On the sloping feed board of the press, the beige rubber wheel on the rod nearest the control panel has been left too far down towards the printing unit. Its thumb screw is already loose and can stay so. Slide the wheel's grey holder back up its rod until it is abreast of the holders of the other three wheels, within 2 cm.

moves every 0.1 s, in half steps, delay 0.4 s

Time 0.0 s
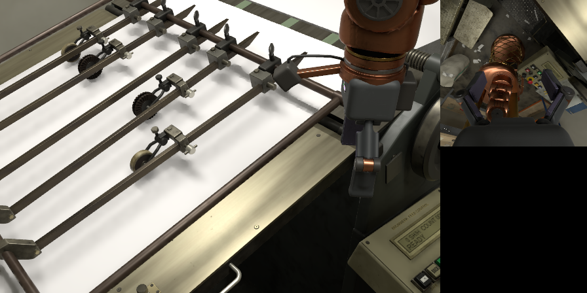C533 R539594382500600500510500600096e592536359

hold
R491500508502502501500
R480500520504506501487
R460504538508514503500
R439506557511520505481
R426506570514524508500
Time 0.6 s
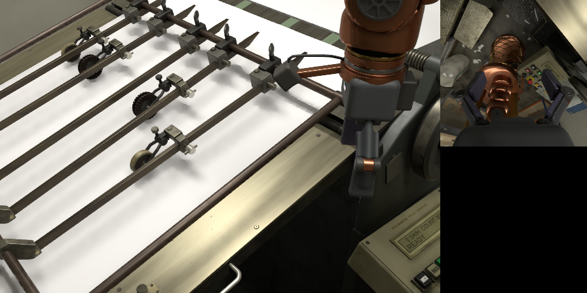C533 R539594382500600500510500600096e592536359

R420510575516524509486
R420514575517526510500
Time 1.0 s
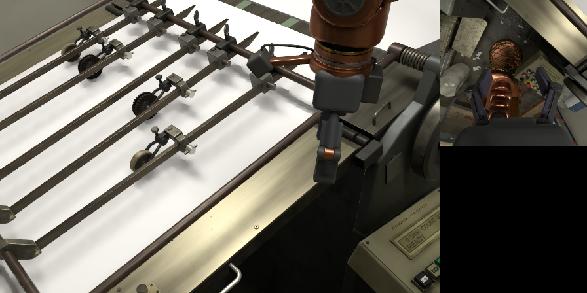C533 R530594391498600506521494598075e584537362

R420522575517526510485
R422524576517526510500
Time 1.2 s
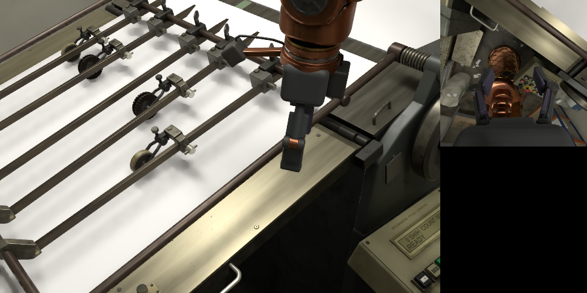C533 R521595399496599512530490595068e577540365

R420526575517526510488
R421530574517526510500
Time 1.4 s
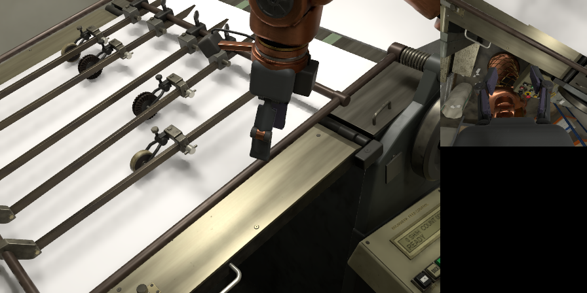C533 R513597407495598518539486591057e569543369

R423530575519524511500
R432532569517522510500
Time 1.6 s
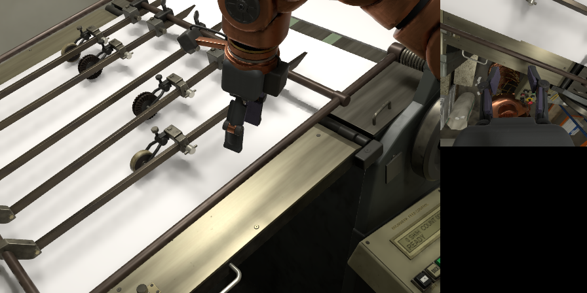C533 R504599415495597523548482586048e560547372

R445530559514520508500e437558521
R452526552512518507500e439556512
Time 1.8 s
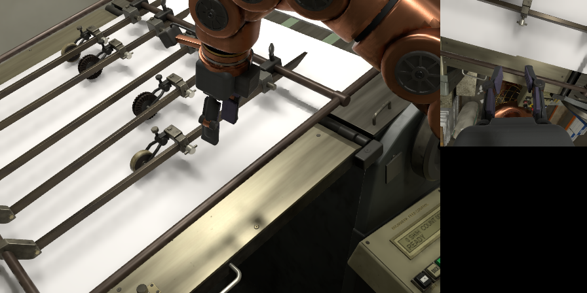C533 R496602422494595529556479580040e552553377

R459524542511514505500e446556510
R469524539511512505500e452554507
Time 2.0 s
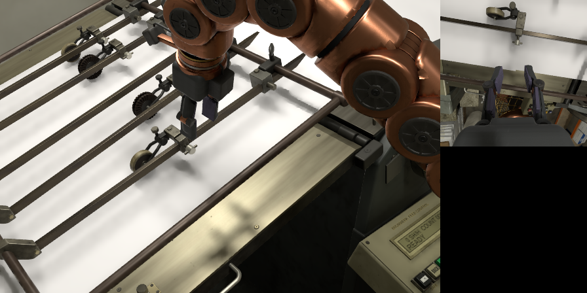C533 R488605430495593535564476573040e543560381

R481516526508508503500e468538499
Re486514495
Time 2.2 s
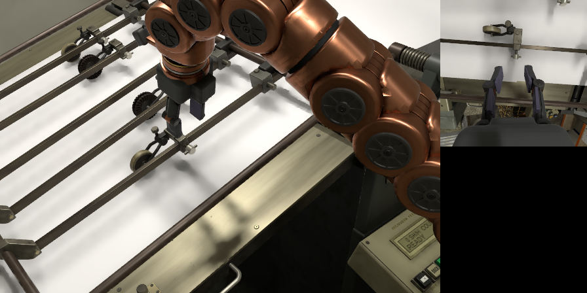C533 R483608435495592539569475568040e536567385

hold
hold
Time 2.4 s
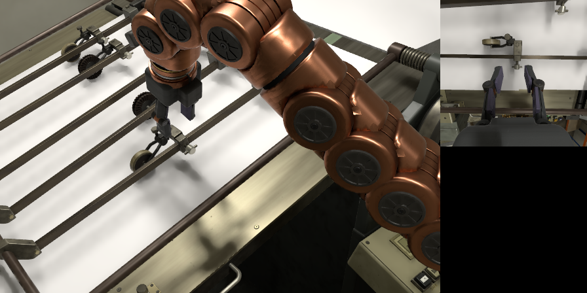C533 R479611440496591542573474563040e529574386

hold
R500502507
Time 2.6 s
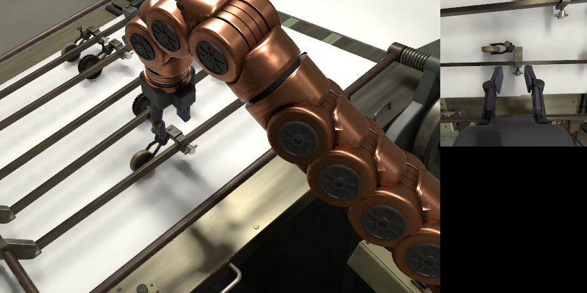C533 R477613442496590544574473561040e525579387

R502506514
R502518524
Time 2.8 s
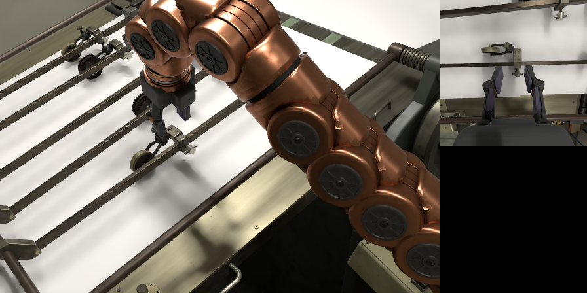C533 R477612442496589545575473561040e524579386

R500526527
R498536526
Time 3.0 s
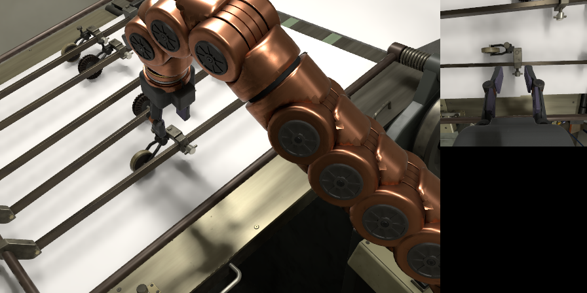C533 R477612442496589545575473561040e525579386

R498536523502500501500
R501530516
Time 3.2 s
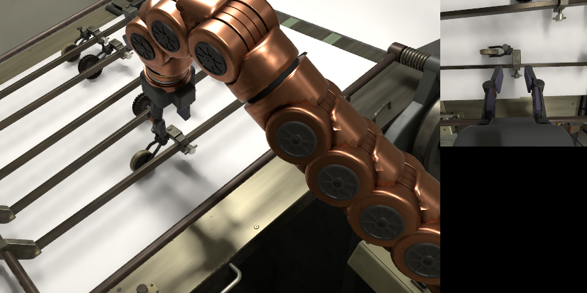C533 R477613444496589545575473561040e524580387

R499520512502500501460
R499514504
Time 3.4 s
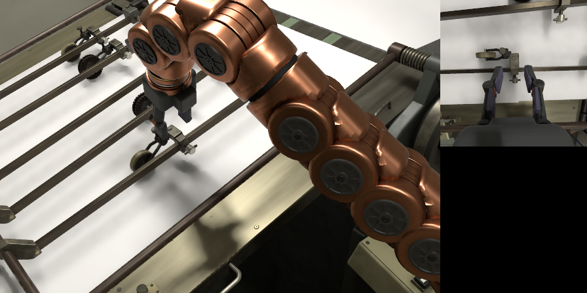C533 R477617447496589544575473561040e525580389

R499506502
hold
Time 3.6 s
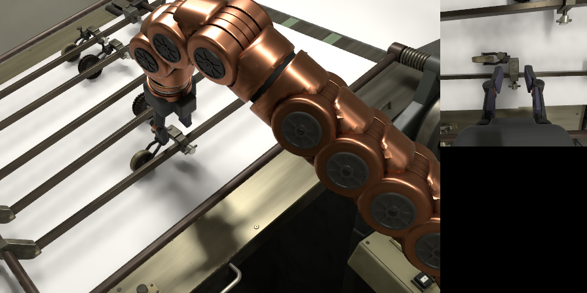C533 R477621449496589545575473560040e526579390

hold
hold
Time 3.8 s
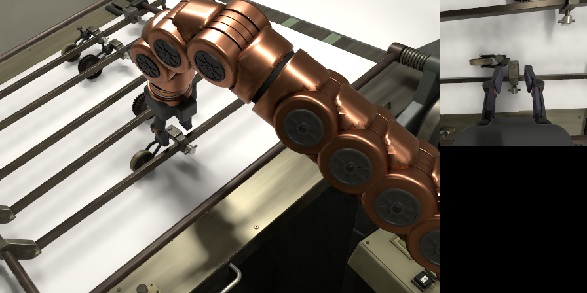C533 R477623450497589545575472560038e527578390

hold
hold
